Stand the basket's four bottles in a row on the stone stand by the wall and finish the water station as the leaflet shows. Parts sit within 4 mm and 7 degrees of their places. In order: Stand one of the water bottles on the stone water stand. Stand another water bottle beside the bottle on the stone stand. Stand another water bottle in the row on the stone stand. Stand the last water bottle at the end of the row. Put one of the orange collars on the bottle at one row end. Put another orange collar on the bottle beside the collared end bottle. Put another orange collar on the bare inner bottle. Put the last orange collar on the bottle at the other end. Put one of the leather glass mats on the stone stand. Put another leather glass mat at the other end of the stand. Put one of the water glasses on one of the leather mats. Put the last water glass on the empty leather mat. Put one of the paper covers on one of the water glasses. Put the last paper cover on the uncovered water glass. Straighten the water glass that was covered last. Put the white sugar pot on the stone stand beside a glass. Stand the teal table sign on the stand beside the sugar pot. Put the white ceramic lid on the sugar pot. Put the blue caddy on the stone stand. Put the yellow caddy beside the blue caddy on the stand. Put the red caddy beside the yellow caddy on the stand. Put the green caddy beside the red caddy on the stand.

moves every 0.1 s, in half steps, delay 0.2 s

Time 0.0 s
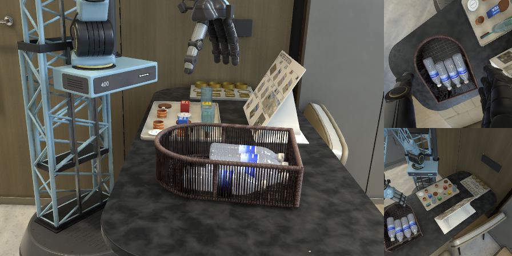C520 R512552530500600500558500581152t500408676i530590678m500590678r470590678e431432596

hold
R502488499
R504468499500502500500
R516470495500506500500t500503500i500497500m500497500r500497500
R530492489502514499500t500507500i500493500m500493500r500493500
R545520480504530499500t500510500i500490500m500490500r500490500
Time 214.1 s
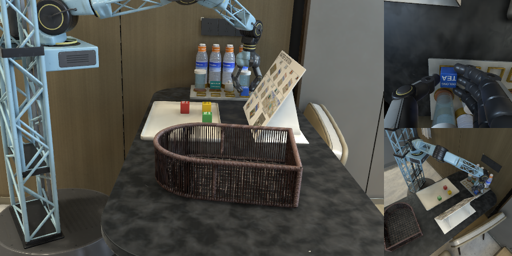C520 R567617734496600502400496502037t500470675i530522677m500531679r470524677e494502657

Rt500497500
Ri500506501m500500499r500504501
Ri500506501r500504501
R499496498t500498501i500506501r500505501
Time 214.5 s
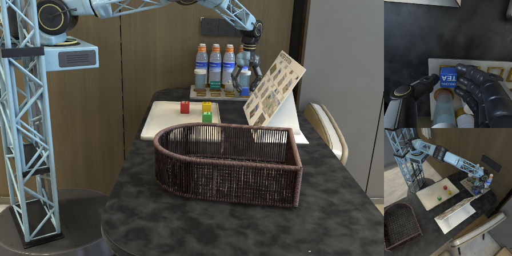C520 R567617734496600502400496502043t500467675i530526677m500533679r470527677e494502657

R496480495500502500500i500505501m500501500r500504501
R490462487500504500500r500503500
R475450468500510500500t500499500e486448460
R459452448500520500500t500499500r500501500e479432440
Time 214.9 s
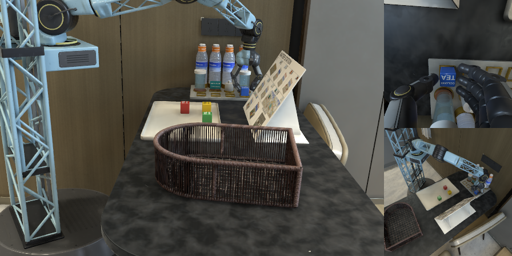C520 R566613732496600502400496504044t500465676i530532678m500533678r470532678e493499655

R449460428500540500500e469418431
R439468418500558500500e460410432
R435476414500568500500e455410439
R434482412498570501500e452414451
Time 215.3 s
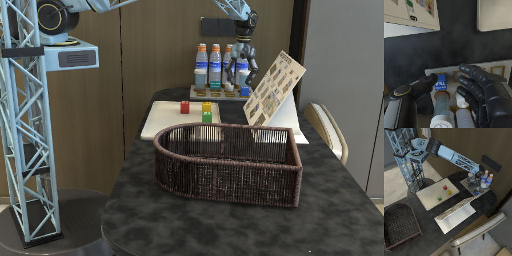C520 R556605719498600503405498531045t500465676i530533678m500533678r470533678e487482642

R434488412498570501500e449418461
R435492414498570501500e448424469
R435496414498570501500e450432475
R435502414497570502500
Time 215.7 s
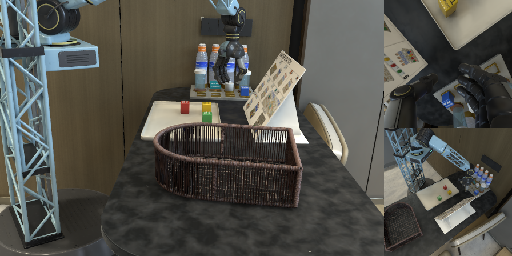C520 R540602698501600502437499578045t500465676i530533678m500533678r470533678e476464633

R434506415497570502500
R435512416498568501500
R438522417500560503500
R441532421500548503500
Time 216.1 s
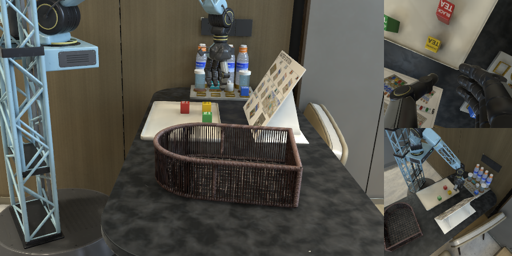C520 R528604683501600501478500597045t500465676i530533678m500533678r470533678e465450631

R459536444498528501500
R477532470498512501500
R491524489
R496512495
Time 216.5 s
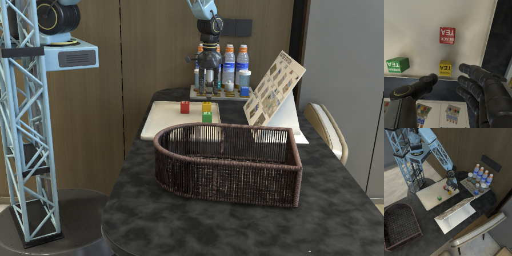C520 R519610671500600500502500600045t500465676i530533678m500533678r470533678e463448630

R499502498
hold
hold
R499516498500502500500
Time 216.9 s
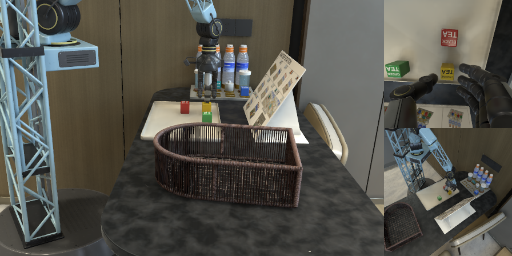C520 R518612670500600500502500600045t500465676i530533678m500533678r470533678e464449630

R497532500500504500500
R499538498
R499532498t500502500i500498500m500498500r500498500e517520502
R499518498t500505500i500495500m500495500r500495500e510512500
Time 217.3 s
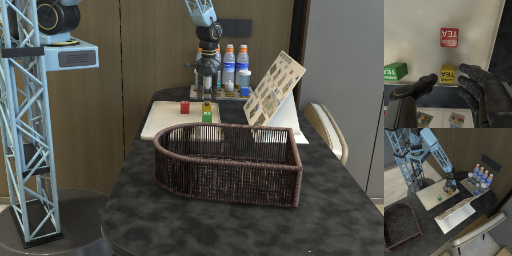C520 R518617670500600500504500600045t500465676i530533678m500533678r470533678e466452631

R500508500t500505500i500495500r500495500e504506499
R500502500t500505500i500495500m500495500r500495500
R500502500t500501500i500499500m500500501r500499500
Rt500504499i500498500m500498500r500499500
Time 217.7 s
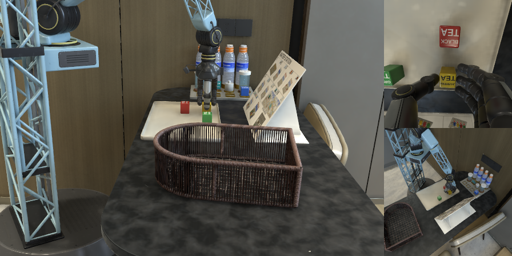C520 R518620669500600500504500600036t500469676i530528678m500529678r470528678e468454631

Rt500507498i500497499m500496499r500497499
Rt500510497i500496499m500495498r500496499
Rt500508498
R500496500t500508498i500497499m500492498r500496499
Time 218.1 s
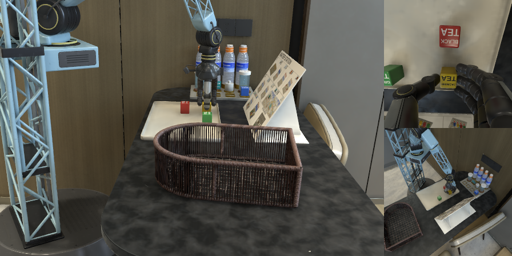C520 R518620669500600500504500600034t500472675i530525677m500529678r470526677e468454631

R500480503m500490498
R503460508500498500500i500498500
R512450526499490498500i500498500m500489498
R521450547499478498500
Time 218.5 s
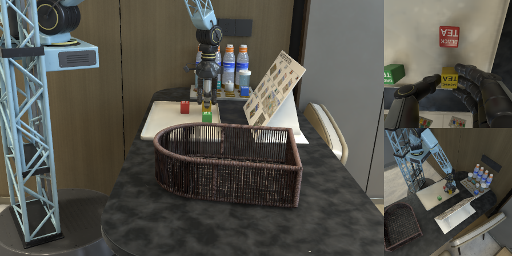C520 R518616670500600500503500600033t500474675i530522677m500531679r470522677e466451631

R531458572498458497500r500499500
R537466583496442495500
R540476588498434494500
R539482586498432494500
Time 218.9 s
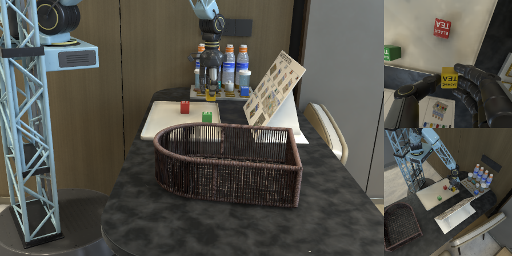C520 R524607683503600499475502597033t500474675i530521677m500530679r470521676e465450634

R540486583499430493500t500505499e527530512
R539490586499430493500r500501500e530534509
R538496585501430492500e532540508
R538500585503430490500t500505499i500501501m500491498r500501501e533544507
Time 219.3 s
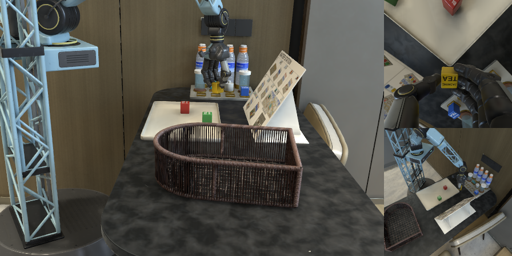C520 R533604701507600500431505572033t500473675i530521677m500530679r470521676e471456637

R540504583504432492500m500492498
R540510583504434492500t500504499i500501500
R541522585504438495500
R538530585504448495500t500503499i500501500m500493498r500501500
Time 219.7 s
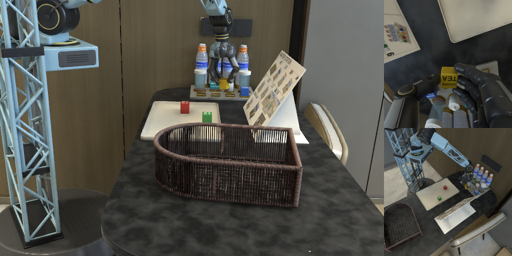C520 R542605722511599508403509524034t500473676i530522677m500530679r470522677e479467639

R528536562504468495500
R516534533503486498500t500502499
R505522514t500503499m500492498
R504510505t500505499
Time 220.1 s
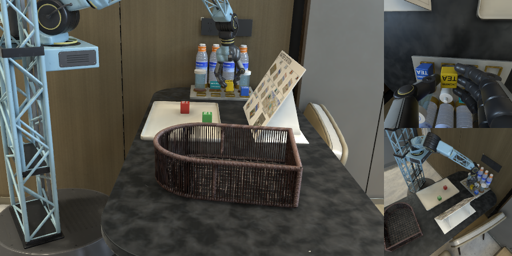C520 R547612733510599511401510503034t500472676i530523677m500529679r470523677e486480644

Rt500507499i500499500m500491498r500499500
R500500500500500497500
Rr500498500
Rt500505499m500492498r500499500
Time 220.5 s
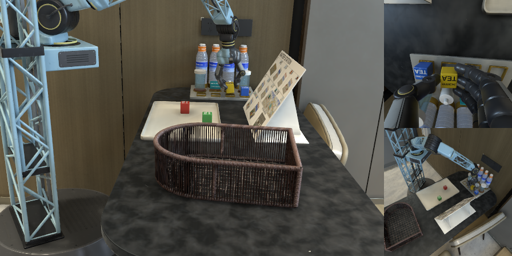C520 R548613734511599512401510503033t500473676i530522677m500529679r470523677e487481645

R499500498t500503499i500501500m500493498r500501500
R502508499502500503500t500502499i500502500m500494498r500502500
R505514496505500504500t500501499
R502514493m500495499e508520481
